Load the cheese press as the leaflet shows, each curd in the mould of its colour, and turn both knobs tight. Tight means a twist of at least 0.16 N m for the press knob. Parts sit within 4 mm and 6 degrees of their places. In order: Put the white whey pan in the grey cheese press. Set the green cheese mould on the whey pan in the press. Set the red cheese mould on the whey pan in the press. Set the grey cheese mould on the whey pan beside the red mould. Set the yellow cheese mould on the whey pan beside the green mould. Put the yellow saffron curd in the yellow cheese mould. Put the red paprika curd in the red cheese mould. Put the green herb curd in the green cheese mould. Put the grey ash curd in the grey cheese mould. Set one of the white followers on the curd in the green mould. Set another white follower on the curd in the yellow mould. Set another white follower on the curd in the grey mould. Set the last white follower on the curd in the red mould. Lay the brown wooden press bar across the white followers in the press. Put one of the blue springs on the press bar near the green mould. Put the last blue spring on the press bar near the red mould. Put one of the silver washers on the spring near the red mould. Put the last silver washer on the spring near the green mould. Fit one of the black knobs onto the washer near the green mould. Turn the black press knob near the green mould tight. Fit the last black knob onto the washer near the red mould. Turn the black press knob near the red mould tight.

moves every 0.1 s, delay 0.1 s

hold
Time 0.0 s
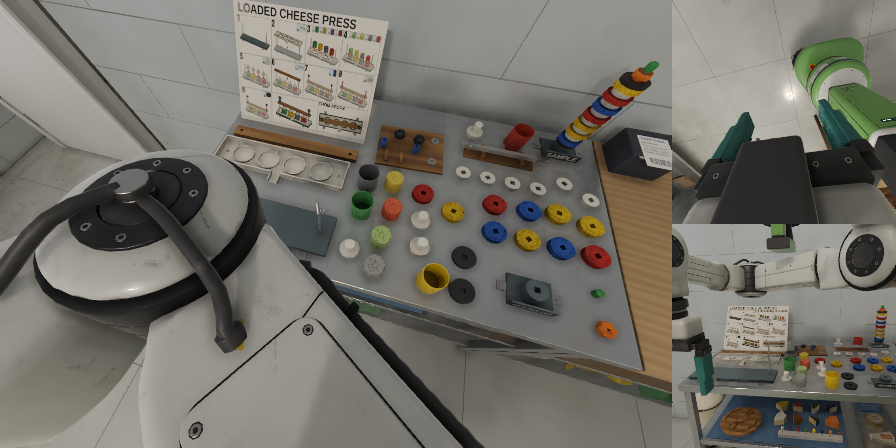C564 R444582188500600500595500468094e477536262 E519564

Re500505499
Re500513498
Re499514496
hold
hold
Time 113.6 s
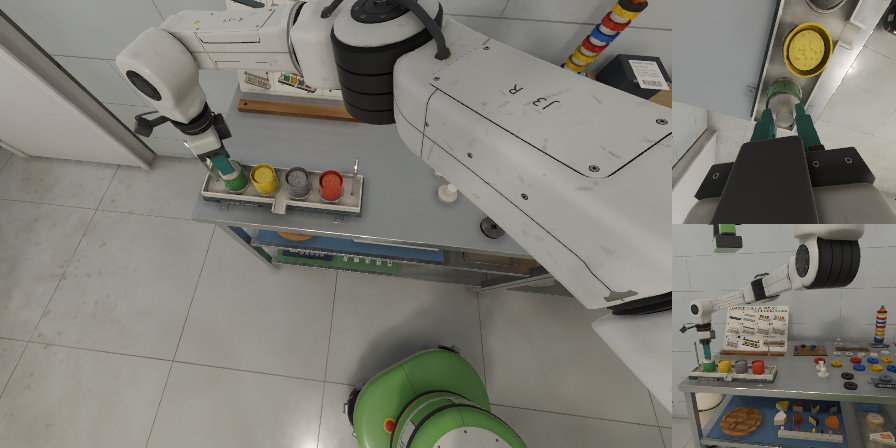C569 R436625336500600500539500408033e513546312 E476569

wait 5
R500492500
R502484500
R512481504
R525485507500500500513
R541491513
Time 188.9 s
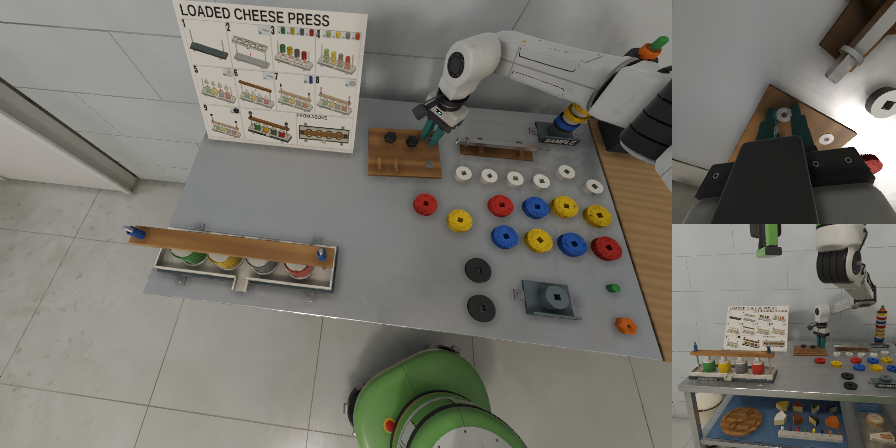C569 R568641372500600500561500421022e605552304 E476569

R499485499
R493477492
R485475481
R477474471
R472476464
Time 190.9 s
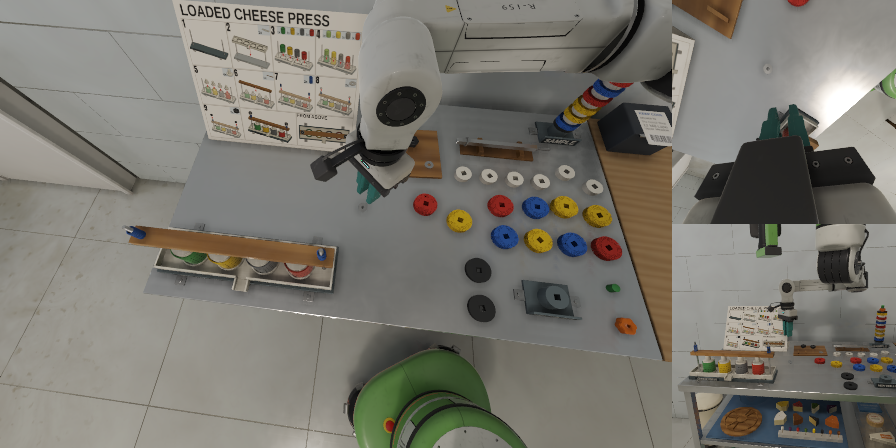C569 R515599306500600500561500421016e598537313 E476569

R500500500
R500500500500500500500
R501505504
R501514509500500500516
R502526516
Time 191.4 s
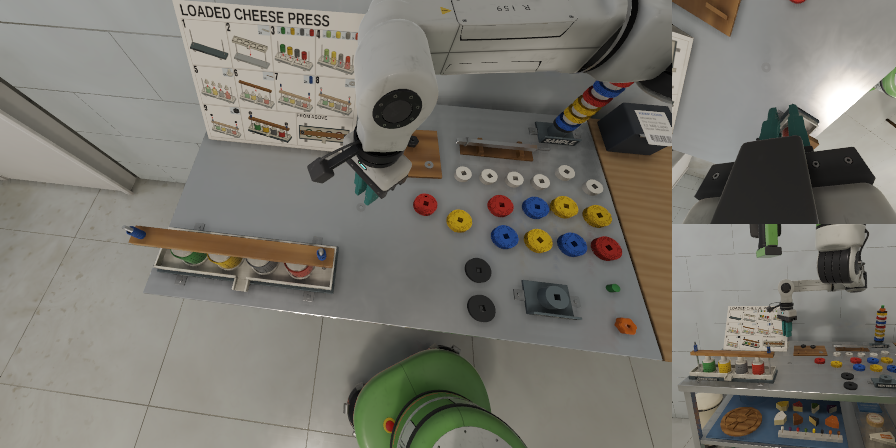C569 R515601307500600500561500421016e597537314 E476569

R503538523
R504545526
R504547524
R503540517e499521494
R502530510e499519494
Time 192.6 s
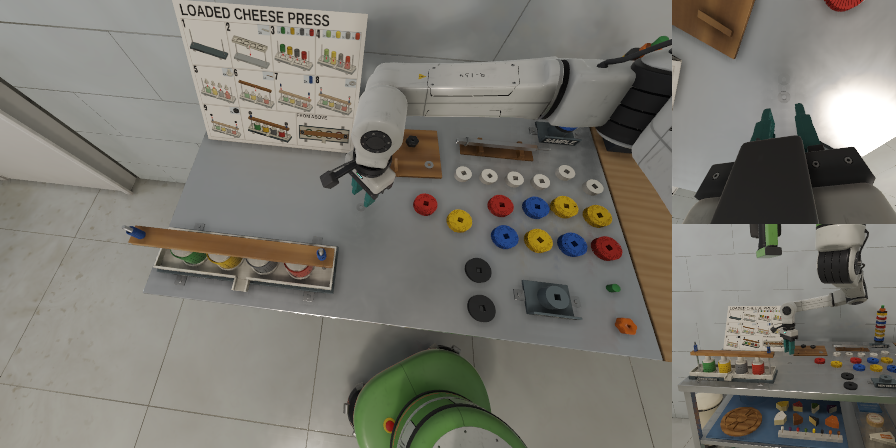C569 R516628320500600500561500421032e596550310 E476569

R500515500
R500524500
R500527500
R500523499
R500516500
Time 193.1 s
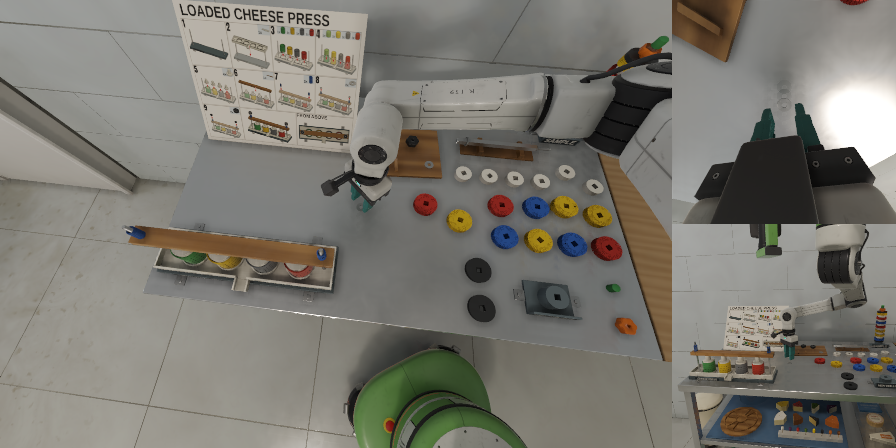C569 R516637320500600500561500421032e595555309 E476569

R500511500
R500507500
R500504500
hold
R500501500500500500485
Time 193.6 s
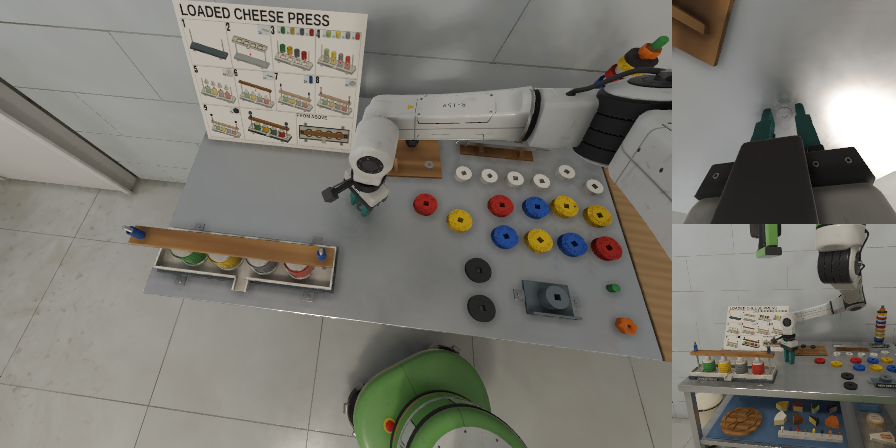C569 R517643320500600500561500421032e594557308 E476569

hold
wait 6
R500501499500500500494
hold
hold
R501493500e502499499
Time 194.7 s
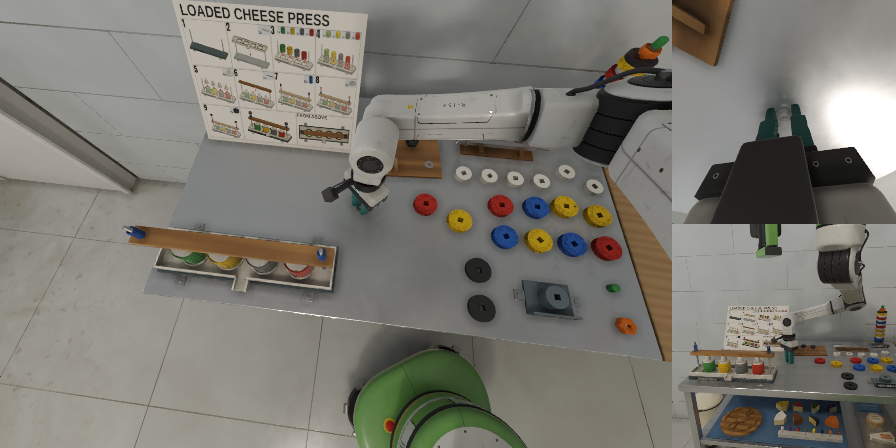C569 R516643320500600500561500421021e594557308 E476569

R500484499e503495501
R496473493e502489504
R492466484e499487506
R487461476
R484459472
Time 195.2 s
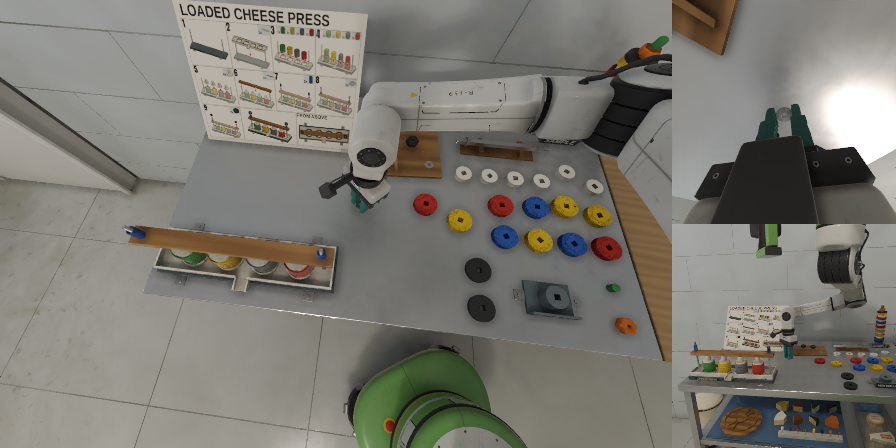C569 R515633317500600500561500421021e595554309 E476569

R482458468
R482459467
R481460467
R481460467e474491512
R482460467
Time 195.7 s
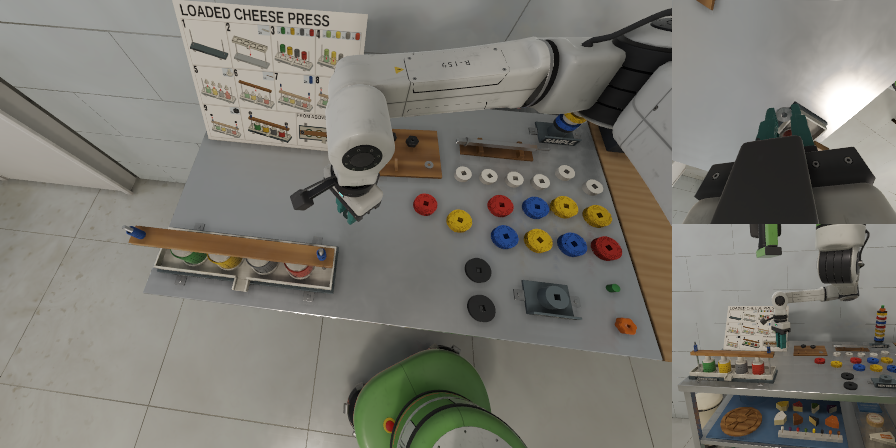C569 R506611301500600500561500421021e587546316 E476569

R482461467
R482465468
R483472470
R488485477
R493496486
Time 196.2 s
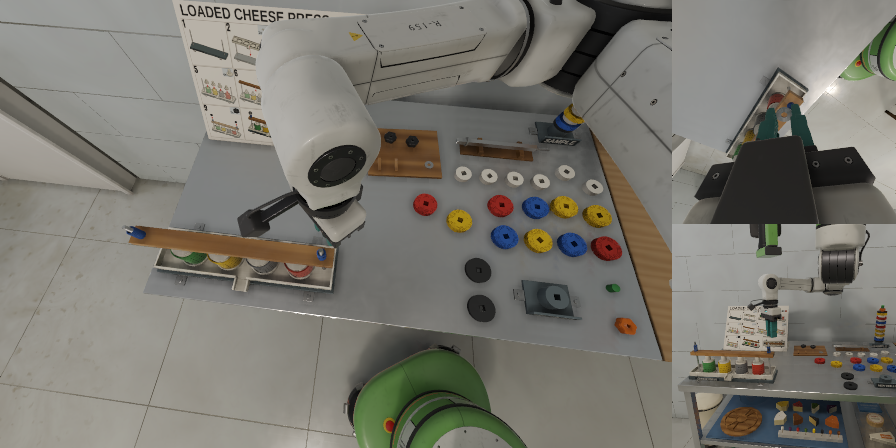C569 R496592283500600500561500421021e567540322 E476569

R497501493
hold
hold
hold
R498506499
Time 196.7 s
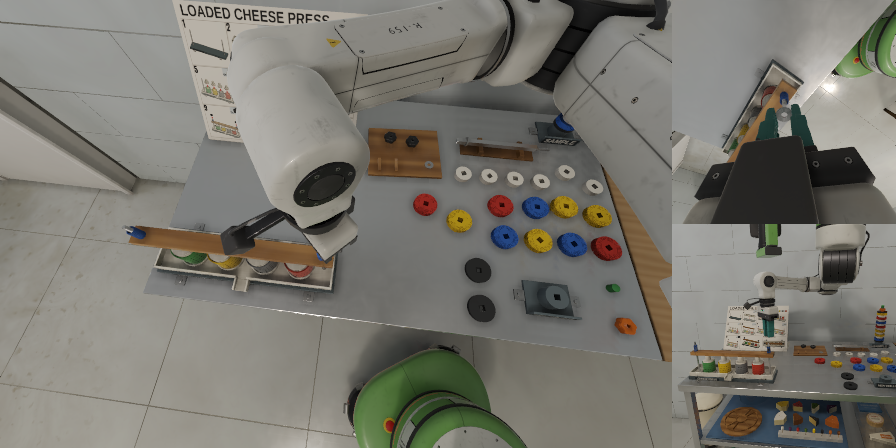C569 R494592280500600500561500421021e565540322 E476569

R496513498
R497516498
R499516499
R500514500
R500511500
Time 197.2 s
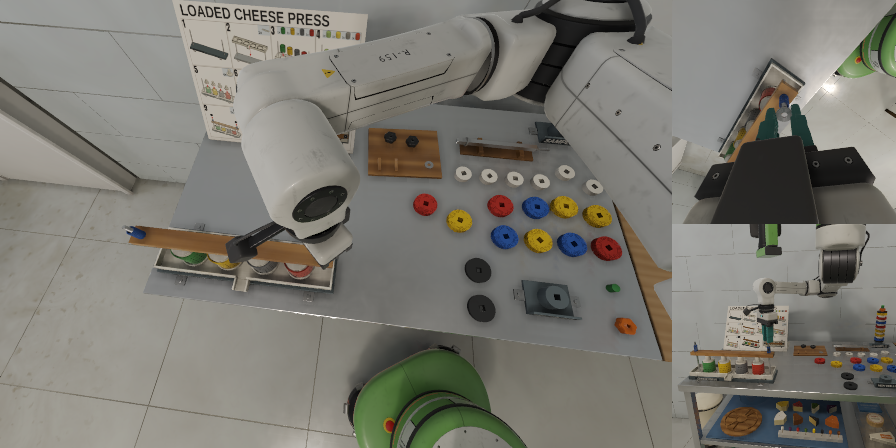C569 R493599280500600500561500421021e564544322 E476569

R500506500
hold
hold
hold
R500502499e501505499
R500505499
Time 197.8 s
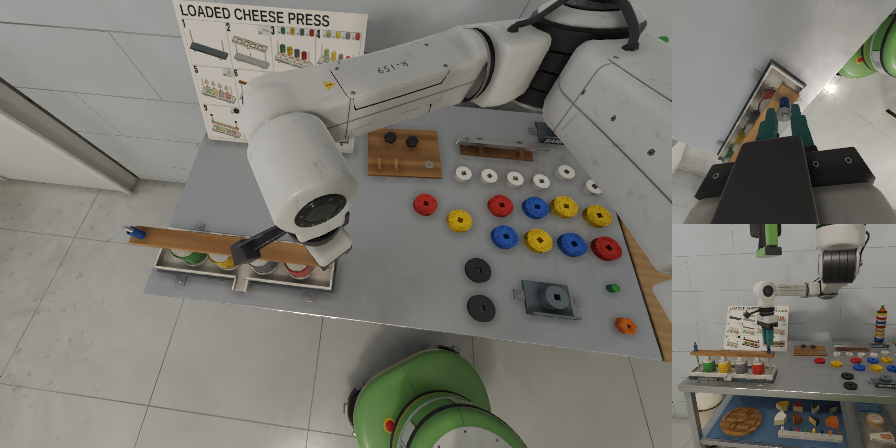C569 R493601280500600500561500421021e565546321 E476569

R500506500
R500504500500500500510
R500502500500500500507
hold
hold
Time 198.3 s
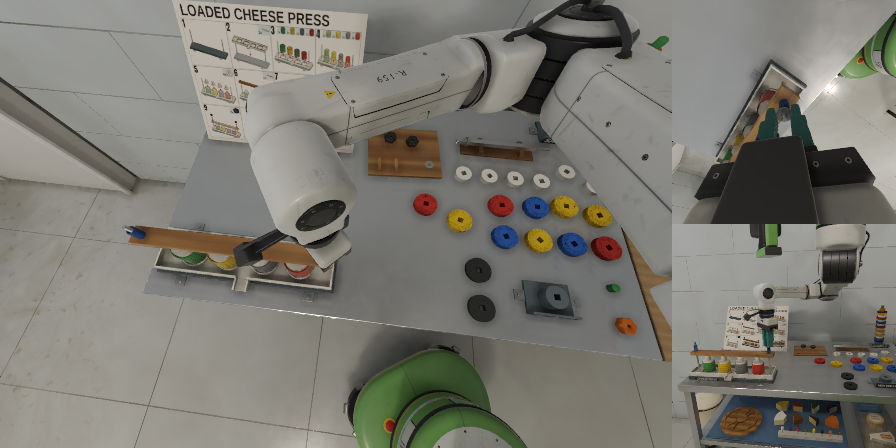C569 R493603280500600500561500421021e565547320 E476569

hold
hold
hold
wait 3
R500492500
R502484501500500500503
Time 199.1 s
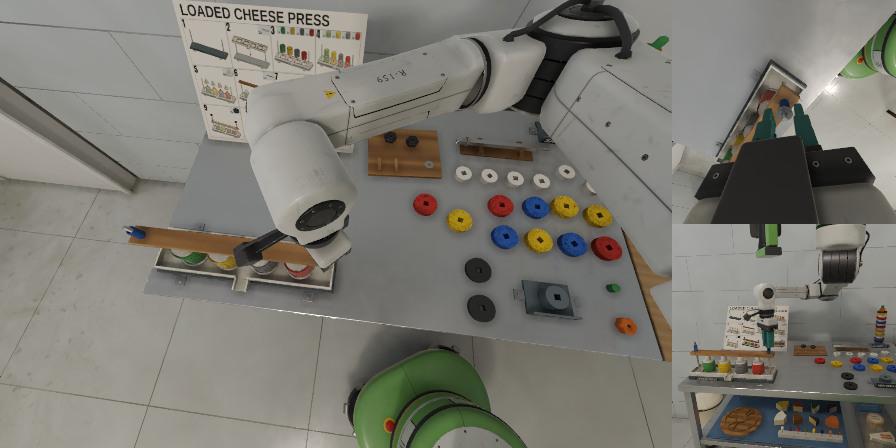C569 R493603280500600500561500421028e565547320 E476569

R510479509
R519481519
R529486529
R535491535e555490489
R538496539e557493484
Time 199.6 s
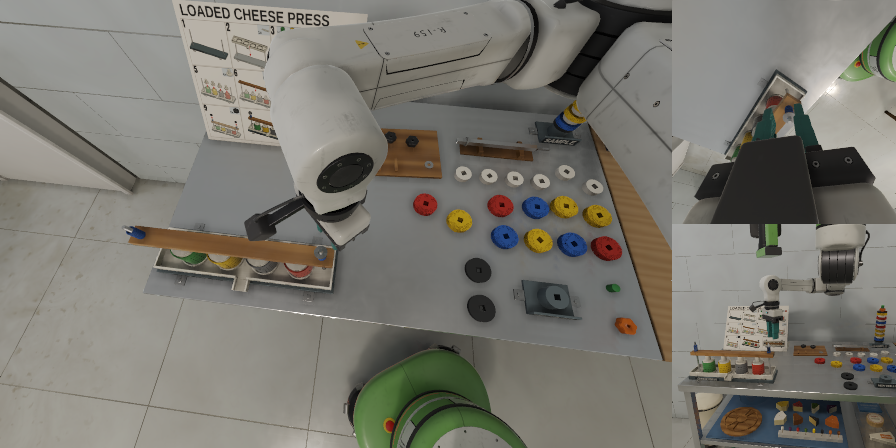C569 R500595287500600500561500421028e576540320 E476569

R539498540e554492481
R539499539e550492479
R539499539
R539500539
R539500539
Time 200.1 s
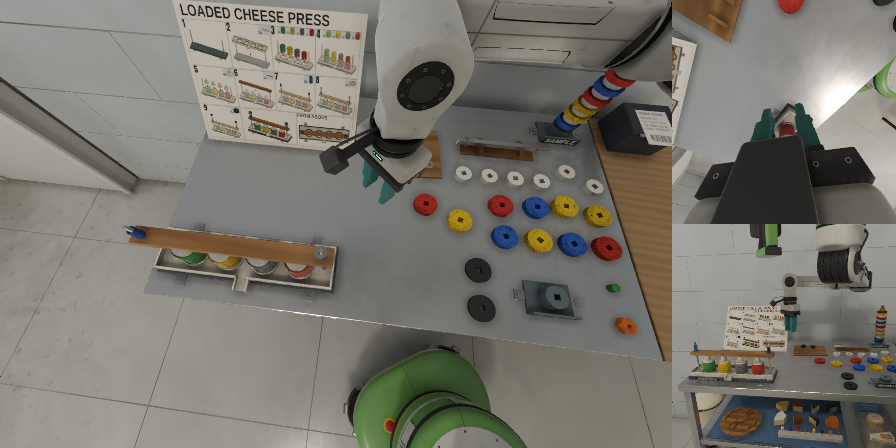C569 R521593307500600500561500421031e603536310 E476569

R539500539
R539500540
R539500539e521497482
R538501539e516499485
R538504538e513500487
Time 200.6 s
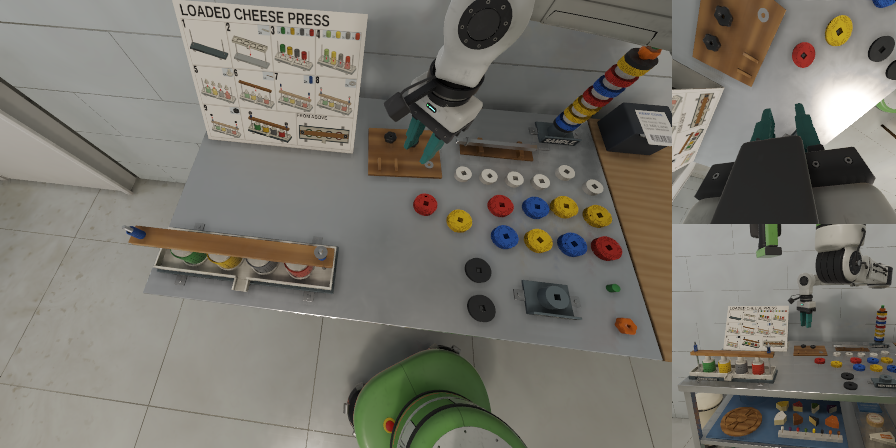C569 R541594328500600500561500421031e619533299 E476569

R537509537
R533519533
R528529529
R521537522
R515541516
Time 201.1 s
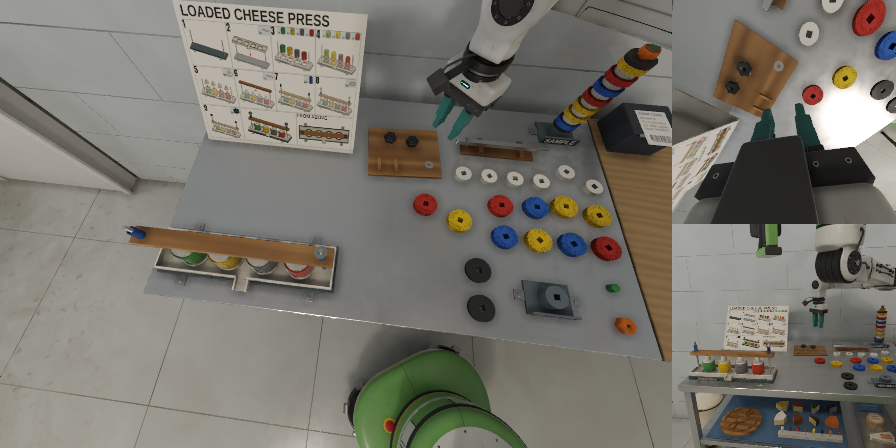C569 R559602346500600500561500421031e623535294 E476569

R510544510
R506543506
R503535503e494522498
R501525501
R500512499
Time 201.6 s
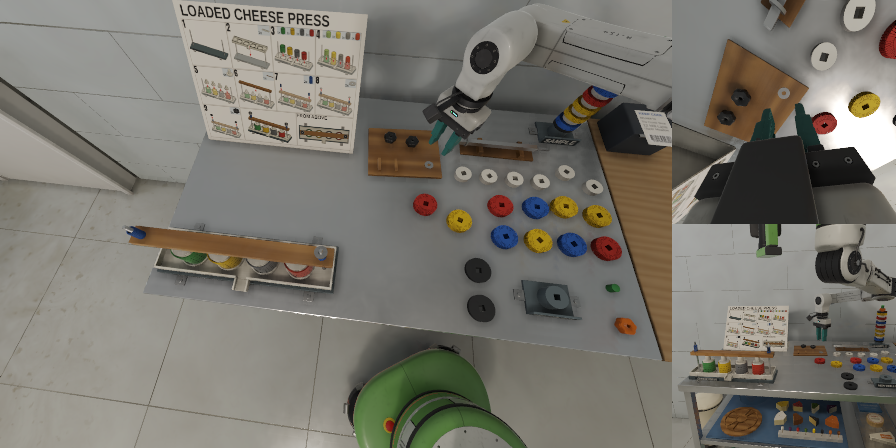C569 R565624351500600500561500421031e620548293 E476569

R500503499
R499500500
hold
hold
R500506500
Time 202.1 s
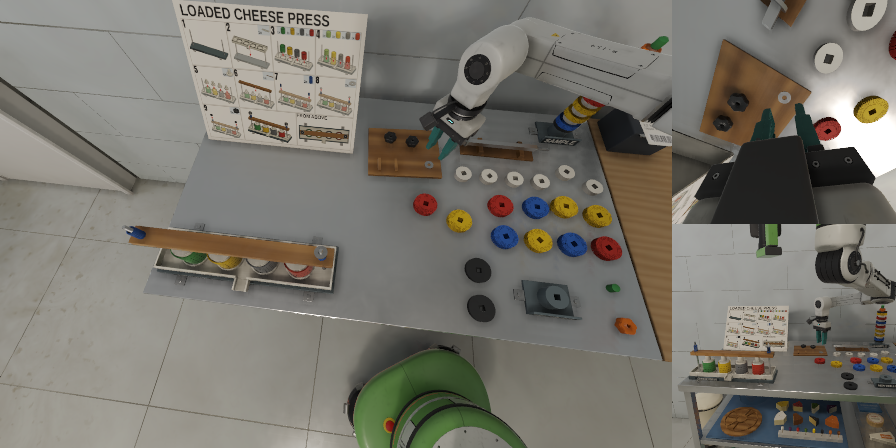C569 R564626351500600500561500421031e620548293 E476569

R500513500
R500522499
R500527500
R500524500
R500517499
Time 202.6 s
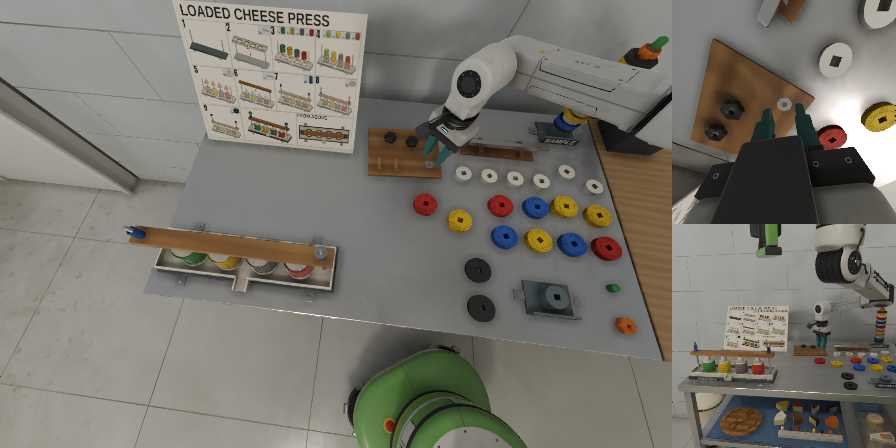C569 R565635351500600500561500421031e618552293 E476569

R501511500
R500509500
R500505500
hold
hold
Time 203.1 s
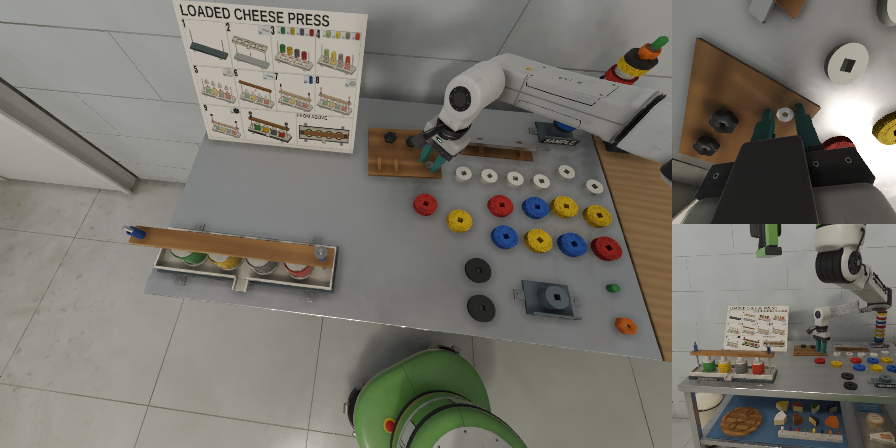C569 R564641351500600500561500421031e617555293 E476569

R500501500500500500486
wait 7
R500501499500500500494
hold
hold
hold
R501493500
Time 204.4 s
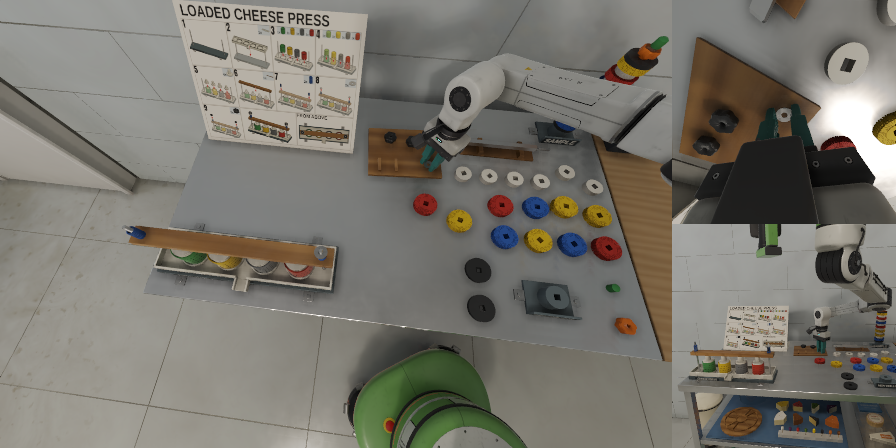C569 R564641351500600500561500421021e617555293 E476569

R498484499
R488475495
R474473490e498491507
R461474486e491493512
R453478482e485497515
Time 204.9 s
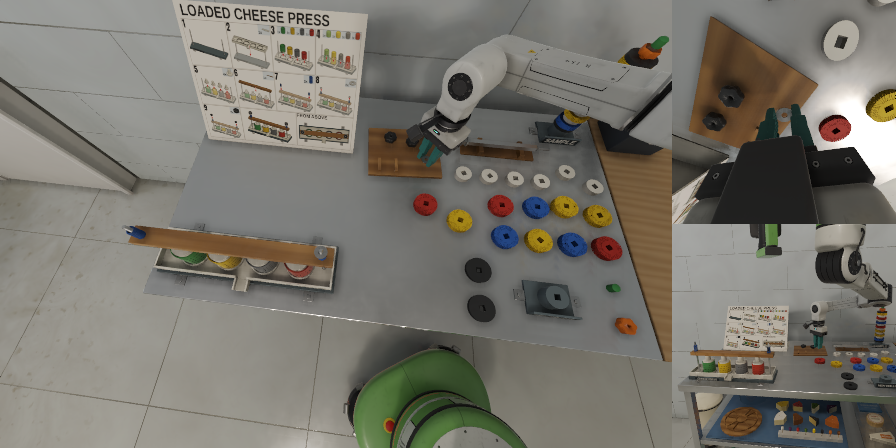C569 R557631348500600500561500421021e617552294 E476569

R450482481
R450484480
R449485480
R449485480
R449486481e467501520
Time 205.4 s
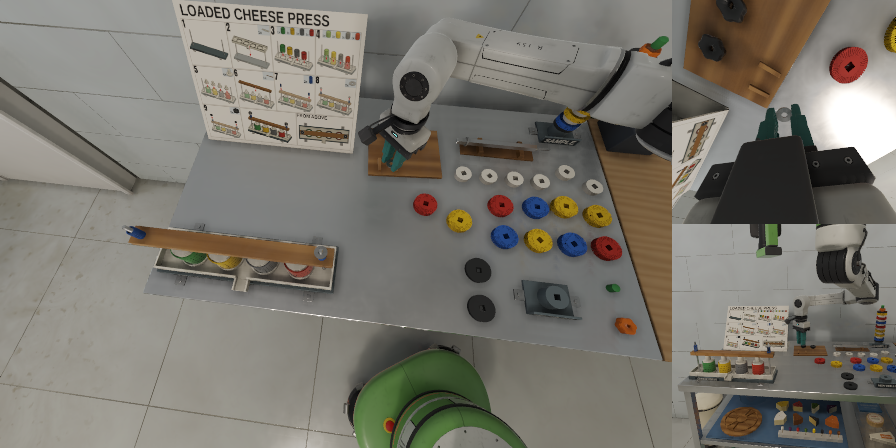C569 R531622339500600500561500421021e607550304 E476569

R449485481e464502519
R449486480e461501519
R449485480e459499518
R449486481
R449485481
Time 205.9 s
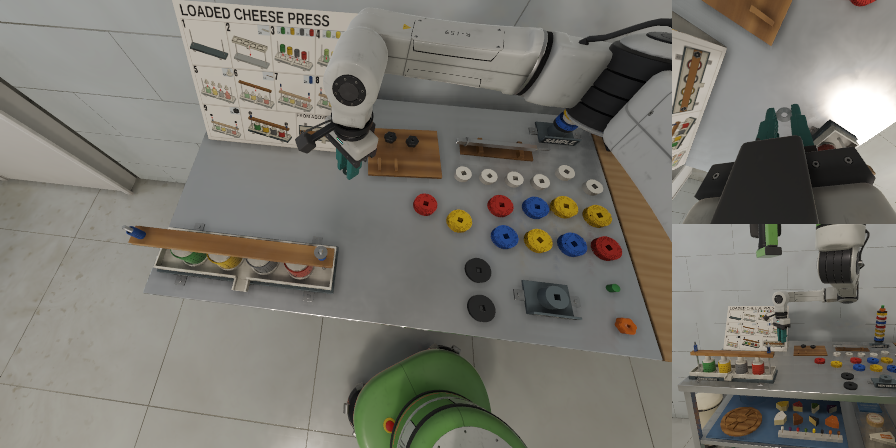C569 R504614329500600500561500421021e588550314 E476569

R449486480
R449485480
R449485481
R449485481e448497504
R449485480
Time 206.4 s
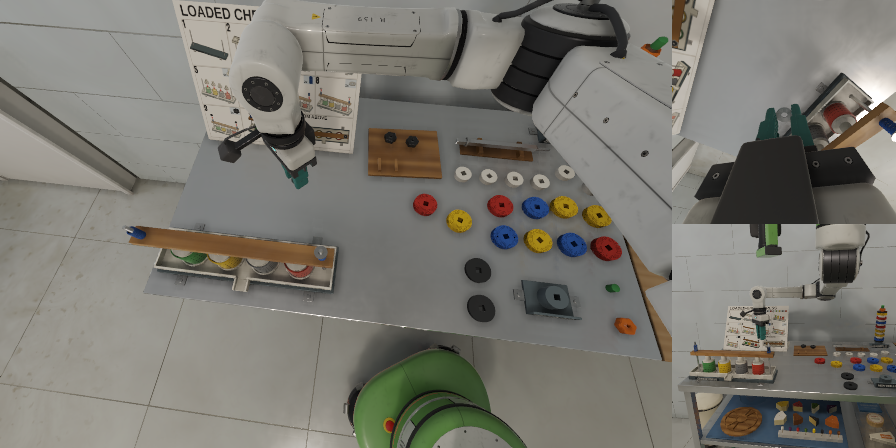C569 R478607319500600500561500421021e563547321 E476569

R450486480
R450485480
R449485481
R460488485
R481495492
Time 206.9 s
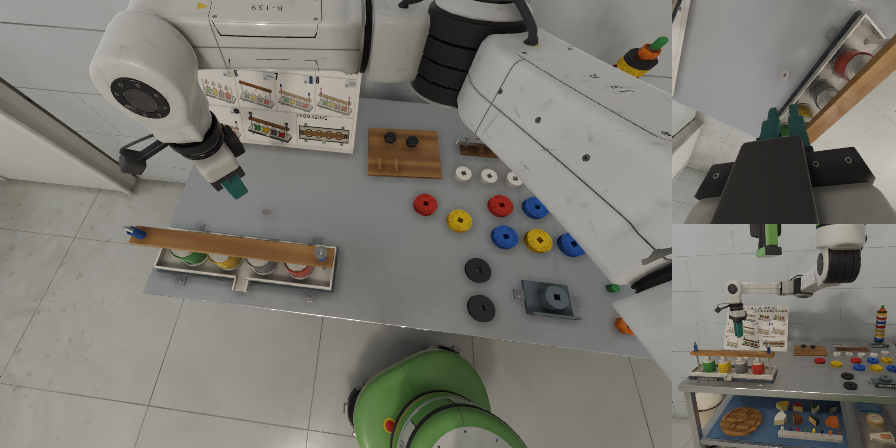C569 R451599309500600500561500421016e535543320 E476569

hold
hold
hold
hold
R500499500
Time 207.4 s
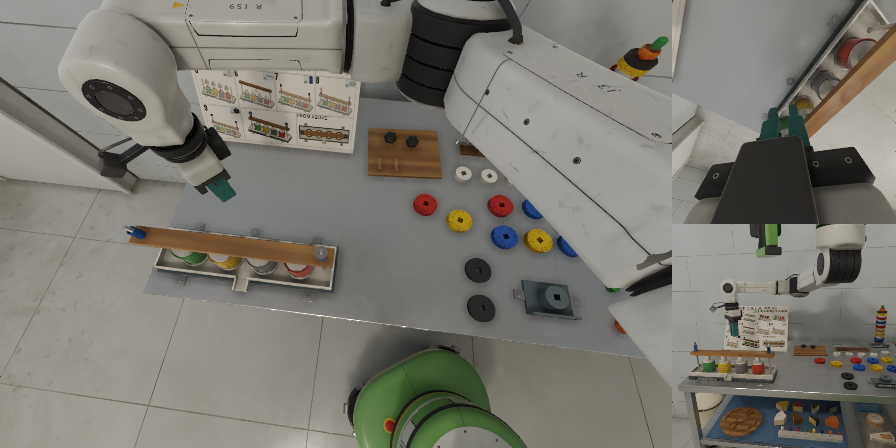C569 R449599308500600500561500421016e531542319 E476569

hold
R500500500500502500500
R500502500500510500500
R500505499500518500500
R501508498500524500500
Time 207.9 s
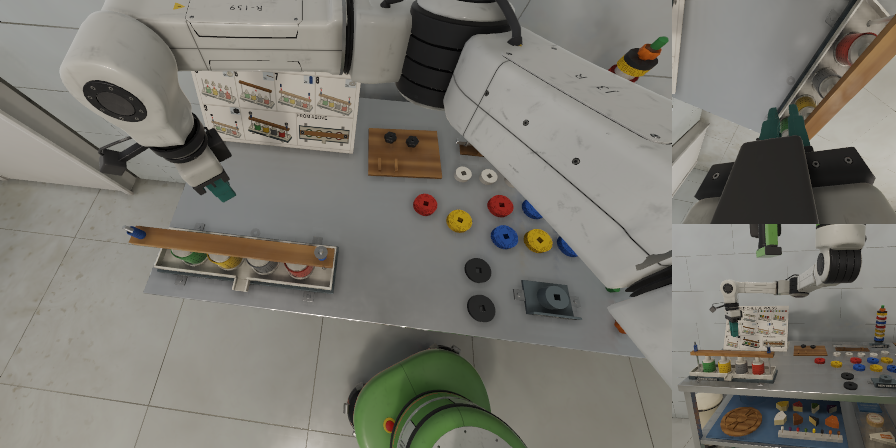C569 R449599308500600500553500415016e531542319 E476569

R501512497500528500500
R501513498500530500500
R501512498500530500516
R501511498500530500500
R501511498500530500500e501514496
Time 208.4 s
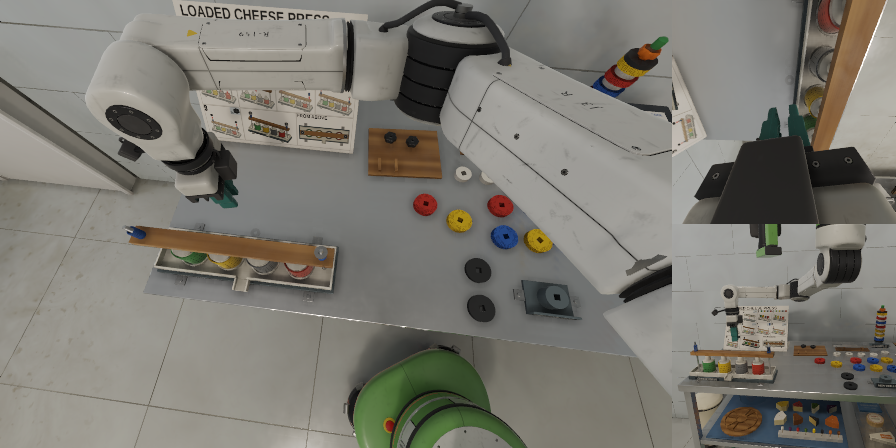C569 R449605307500600500505500400016e531547318 E476569

R501511498500530500500
R501511498500529500500
R501510498500529500500
R501511499500530500500
R500511499500530500500
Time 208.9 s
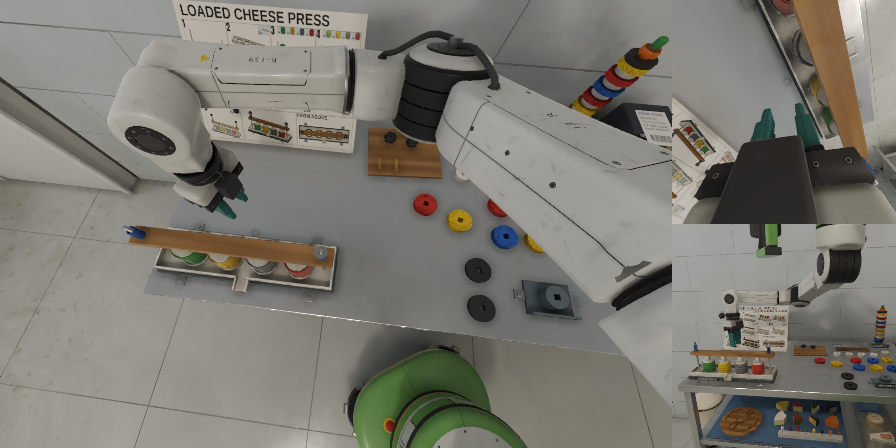C569 R449611306500600499453499412032e532553316 E476569

R500511498500530500500
R501511498501530500500
R501511498500530500500e501515493
R501511498500530500500
R501511498500530500500
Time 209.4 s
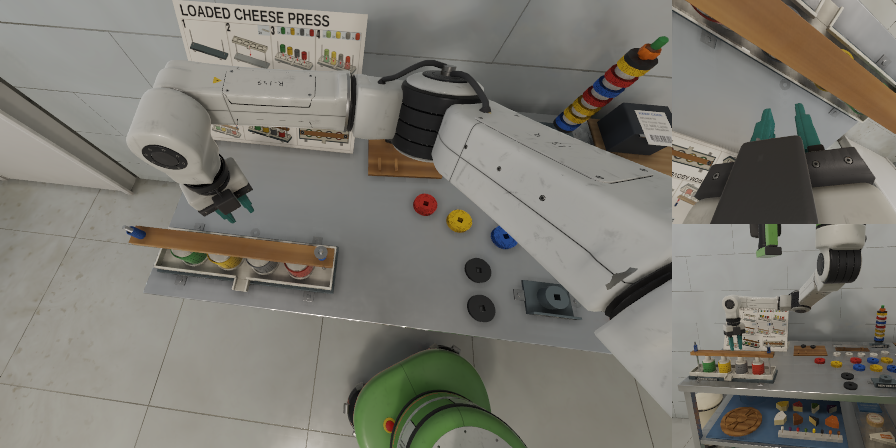C569 R450617305500600499414499449032e532559313 E476569

R501511499500530500500
R500511499500530500500
R500511499500530500500
R500513499500527499500
R501515499500518499500
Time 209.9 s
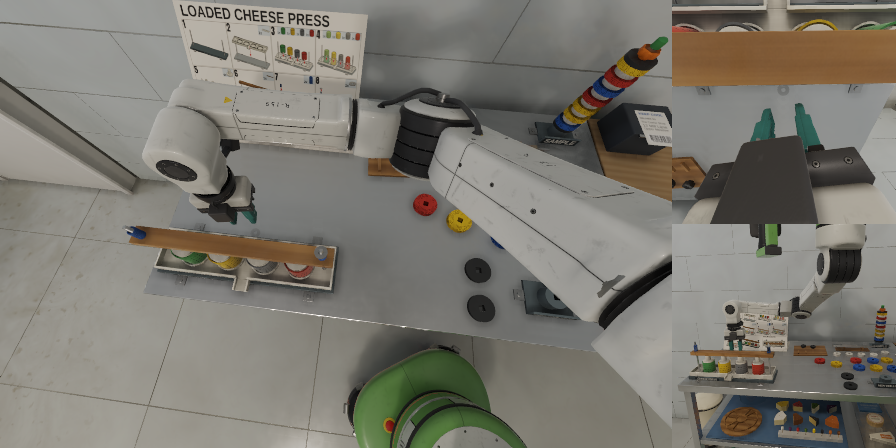C569 R450624305500600499400500505032e533567309 E476569

R501515499500509500500
R500509499
hold
hold
hold
R501506500
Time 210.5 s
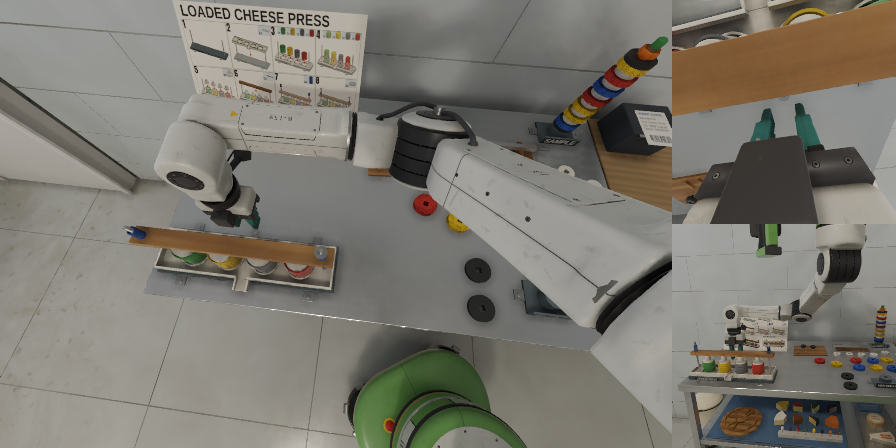C569 R450628304500600499401500513032e533569308 E476569

R500513500
R500523500
R500527500501500500500
R501524500
R500517499
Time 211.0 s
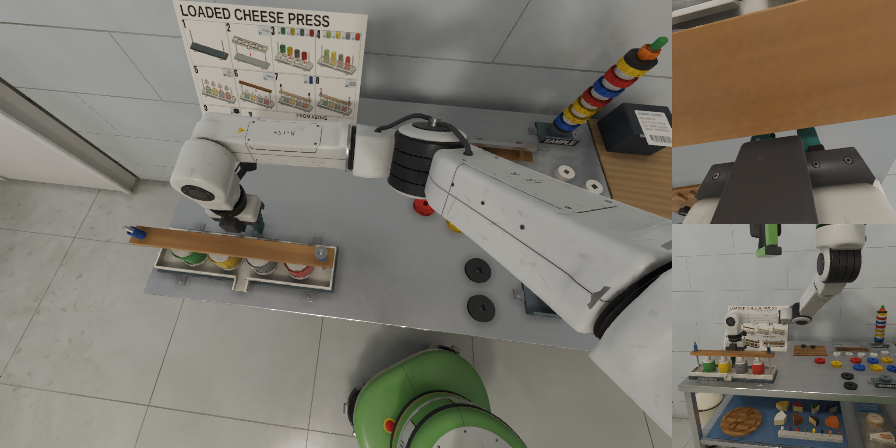C569 R450639304500600500401500513032e532573305 E476569

R500512500
R500509500
R500505500
hold
R500501500500500500487
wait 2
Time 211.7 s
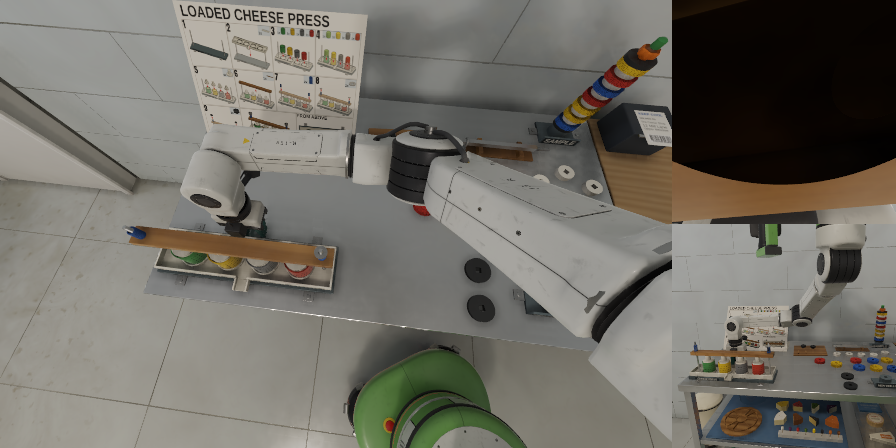C569 R450643304500600500401500513031e532574304 E476569

hold
hold
hold
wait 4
R500492499
R500481499
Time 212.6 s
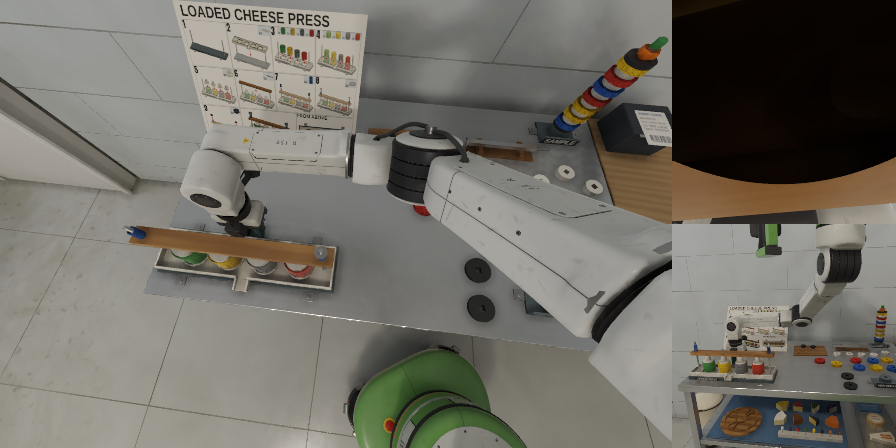C569 R450643304500600500401500513023e532574304 E476569

R497465499e498490507
R493453498
R487448496
R480448494
R473452492
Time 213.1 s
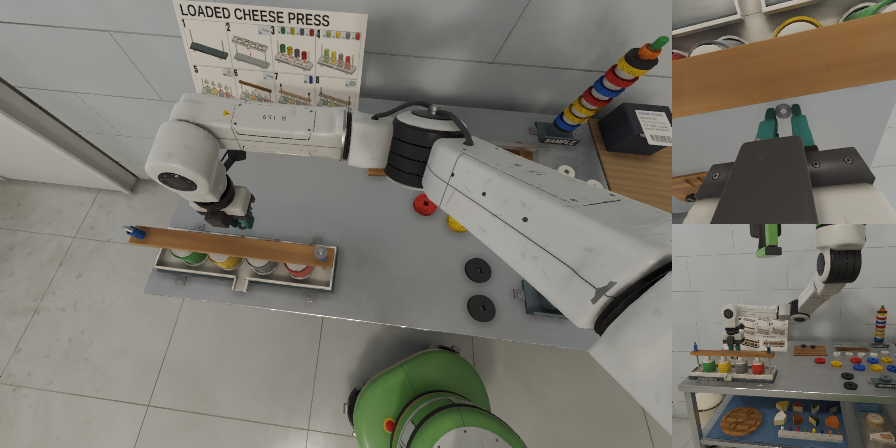C569 R447624303500600500401500513023e530567308 E476569

R466456490
R461462489
R458466488
R456468487
R454470487
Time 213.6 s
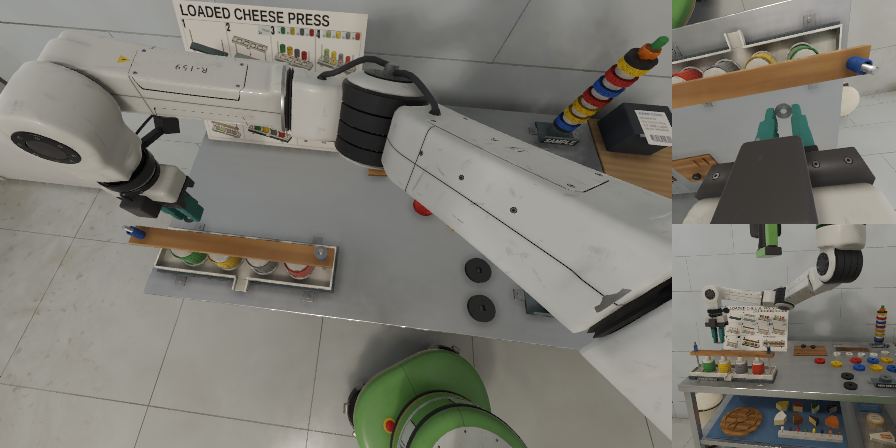C569 R429603298501600500401501513023e511553307 E476569

R455474487
R458480487
R469490490
R480500494
R491504499
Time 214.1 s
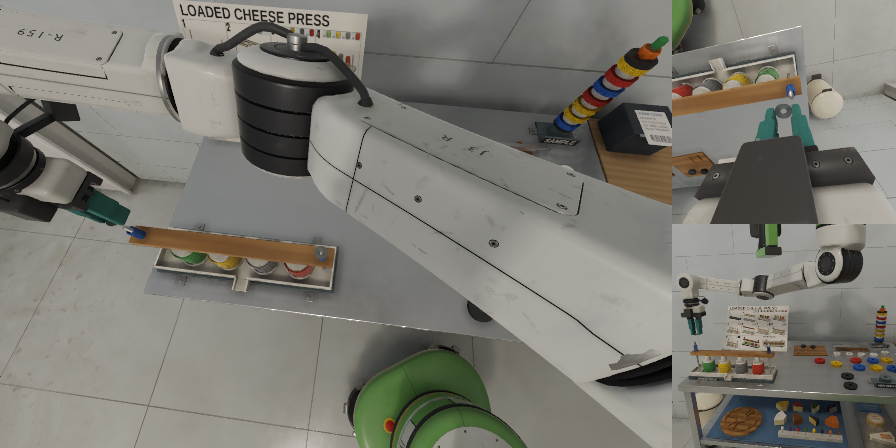C569 R408591292501600500401501513023e490539295 E476569

hold
hold
R501500500
hold
hold
R501506502
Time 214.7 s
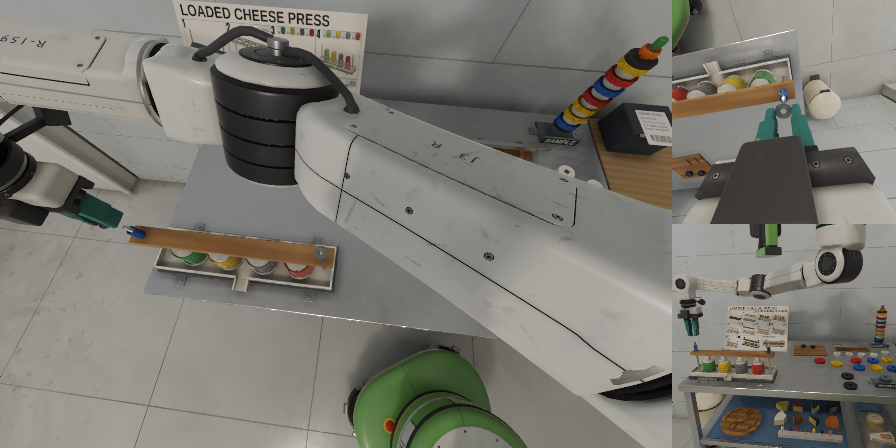C569 R405592292500600500401500513023e488539293 E476569

R501512504
R501516503
R500515501
R500514500
R500510500
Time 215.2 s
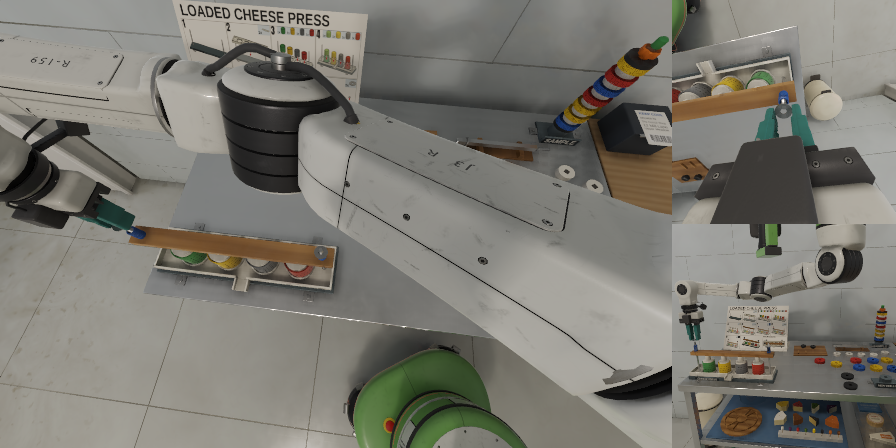C569 R405599293500600500401500513023e488542292 E476569

R500506500
hold
hold
hold
hold
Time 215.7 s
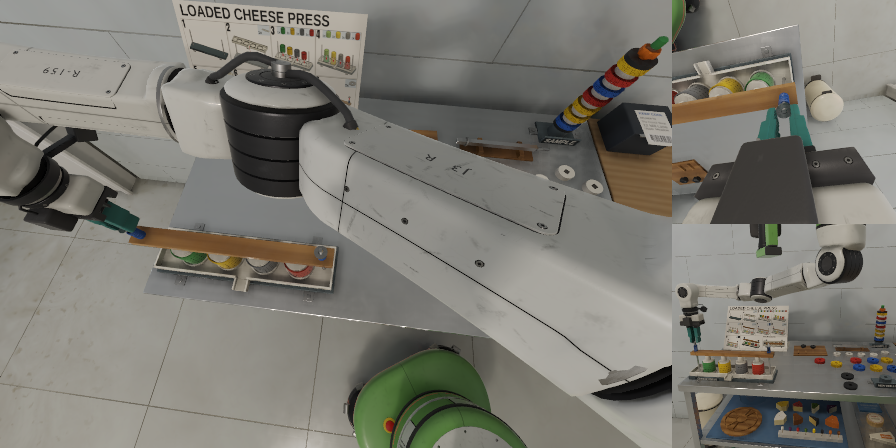C569 R406601293500600500401500513019e488543292 E476569

R500500500500500500500
hold
hold
hold
hold
R500499500500500500512
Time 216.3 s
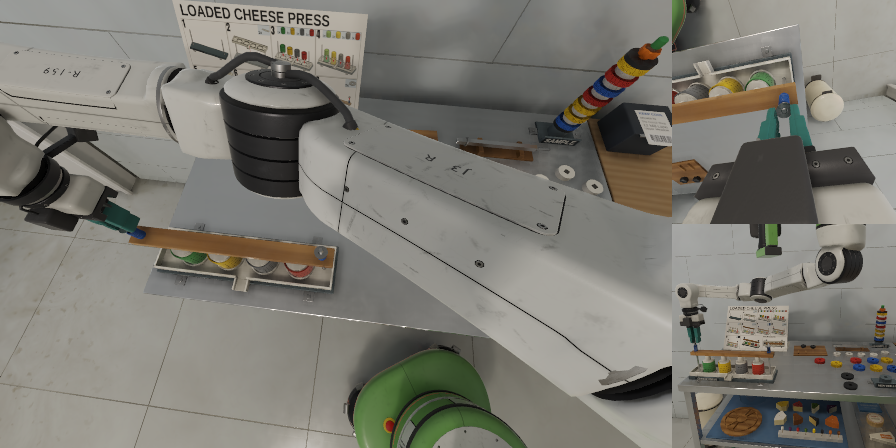C569 R406601293501600500401501513019e488543292 E476569

hold
hold
hold
hold
hold
